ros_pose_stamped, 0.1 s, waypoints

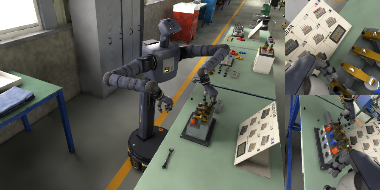R 450 -366 1088, 0 0 -100, 24 97 0, 24, tips 15 27 124, 23 66 126, 7 66 126, -10 40 66, -21 39 59. L 521 9 1028, 0 1 -100, -100 2 0, 28, tips 18 -24 125, 24 -66 125, 7 -67 125, -10 -40 66, -21 -39 60. Base. Camera 1141 -1125 1823, -65 55 -53, 63 78 3
right_pose: {position: {x: 0.4499, y: -0.3655, z: 1.0879}, orientation: {x: -0.122, y: -0.993, z: 0.000, w: 0.002}}
right_gripper: {position: 0.0236}
right_thumb: {thumb_x: 0.0152, thumb_y: 0.0275, thumb_z: 0.1241}
right_index: {index_x: 0.0233, index_y: 0.0662, index_z: 0.1255}
right_middle: {middle_x: 0.0067, middle_y: 0.0659, middle_z: 0.1256}
right_ring: {ring_x: -0.0102, ring_y: 0.0400, ring_z: 0.0660}
right_little: {little_x: -0.0214, little_y: 0.0388, little_z: 0.0594}
left_pose: {position: {x: 0.5207, y: 0.0093, z: 1.0284}, orientation: {x: -0.700, y: 0.714, z: 0.003, w: 0.002}}
left_gripper: {position: 0.0280}
left_thumb: {thumb_x: 0.0178, thumb_y: -0.0235, thumb_z: 0.1250}
left_index: {index_x: 0.0242, index_y: -0.0664, index_z: 0.1254}
left_middle: {middle_x: 0.0067, middle_y: -0.0668, middle_z: 0.1249}
left_ring: {ring_x: -0.0099, ring_y: -0.0401, ring_z: 0.0658}
left_little: {little_x: -0.0214, little_y: -0.0387, little_z: 0.0596}
base: {forward: 0.0000, left: 0.0000, turn_left: 0.000}

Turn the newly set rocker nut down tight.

right_pose: {position: {x: 0.4503, y: -0.3645, z: 1.0881}, orientation: {x: -0.120, y: -0.993, z: 0.007, w: 0.005}}
right_gripper: {position: 0.0234}
right_thumb: {thumb_x: 0.0151, thumb_y: 0.0278, thumb_z: 0.1243}
right_index: {index_x: 0.0233, index_y: 0.0663, index_z: 0.1256}
right_middle: {middle_x: 0.0066, middle_y: 0.0656, middle_z: 0.1254}
right_ring: {ring_x: -0.0103, ring_y: 0.0400, ring_z: 0.0661}
right_little: {little_x: -0.0214, little_y: 0.0394, little_z: 0.0590}
left_pose: {position: {x: 0.5299, y: 0.0174, z: 1.0285}, orientation: {x: -0.703, y: 0.711, z: 0.002, w: 0.001}}
left_gripper: {position: 0.0266}
left_thumb: {thumb_x: 0.0130, thumb_y: -0.0263, thumb_z: 0.1240}
left_ring: {ring_x: -0.0100, ring_y: -0.0402, ring_z: 0.0654}
left_little: {little_x: -0.0212, little_y: -0.0386, little_z: 0.0596}
base: {forward: 0.0001, left: 0.0000, turn_left: 0.000}
